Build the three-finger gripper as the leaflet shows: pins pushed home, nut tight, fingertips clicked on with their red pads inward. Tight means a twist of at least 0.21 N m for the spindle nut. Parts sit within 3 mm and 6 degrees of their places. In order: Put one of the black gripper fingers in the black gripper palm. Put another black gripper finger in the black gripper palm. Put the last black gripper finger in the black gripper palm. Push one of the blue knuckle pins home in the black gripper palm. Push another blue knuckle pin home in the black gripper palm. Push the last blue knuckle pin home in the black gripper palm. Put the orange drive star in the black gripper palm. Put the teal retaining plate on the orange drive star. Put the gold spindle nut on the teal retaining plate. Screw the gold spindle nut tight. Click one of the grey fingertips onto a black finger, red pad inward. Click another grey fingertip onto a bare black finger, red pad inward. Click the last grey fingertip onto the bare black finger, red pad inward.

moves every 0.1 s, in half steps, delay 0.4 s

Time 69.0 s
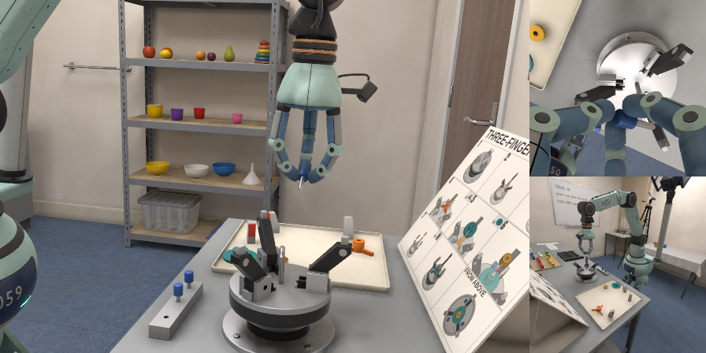C514 R518540417498600496483496402010t500489644i514505646m488504646e437451431

R500552494496500501500
R496532495498500501500
R497516497
hold
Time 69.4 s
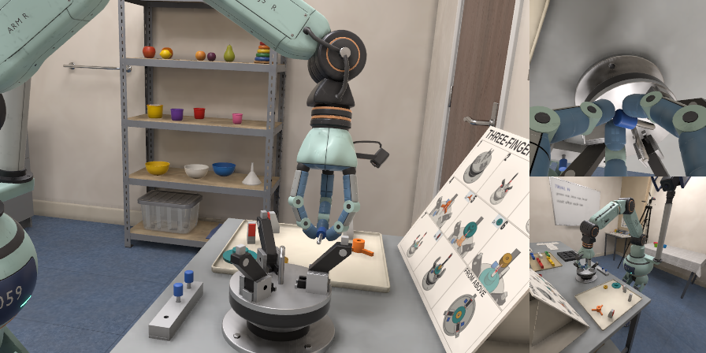C514 R525562419496597476480476405010t500489644i514505646m488504646e449463436

hold
hold
hold
R499502498498500501500
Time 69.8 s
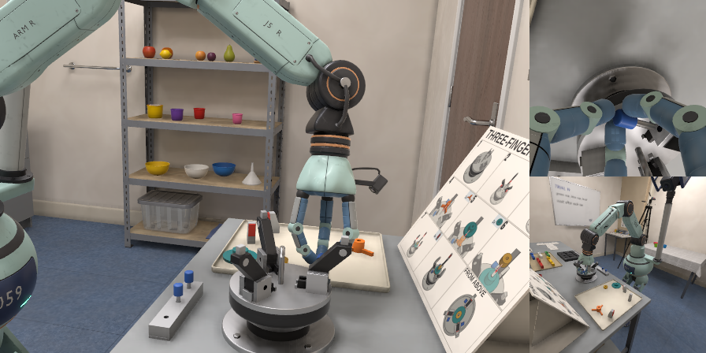C514 R525570418496597474480474405010t500489644i514505646m488504646e452466436

R499502496
R499502492498500501500
R498500488
R498500488
R498500490
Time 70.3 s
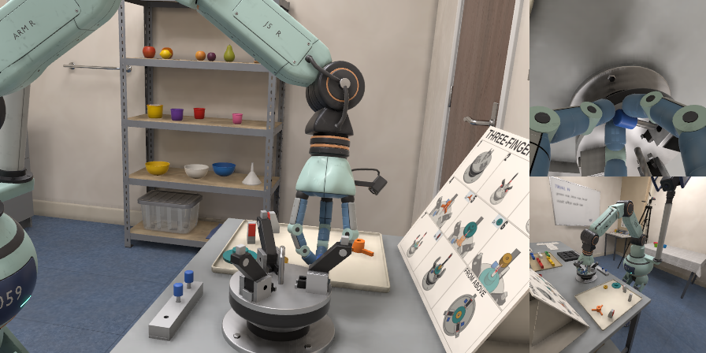C514 R524570418496596474480473406010t500489644i514505646m488504646e452466436

R498500490
R498500488
R496500489
R496500489
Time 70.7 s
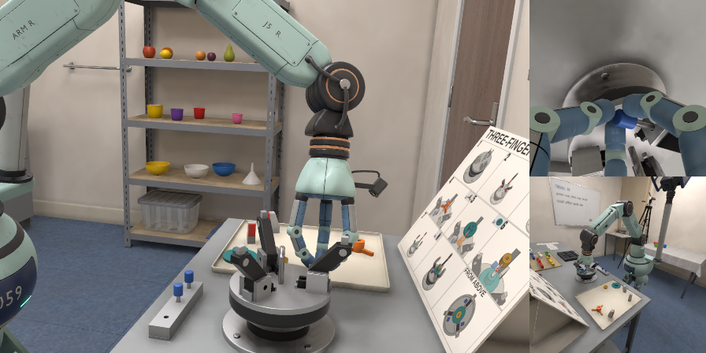C514 R524570416496596473480473406010t500489644i514505646m488504646e452466435

R498500488
R498500490
R498500490
R498500490
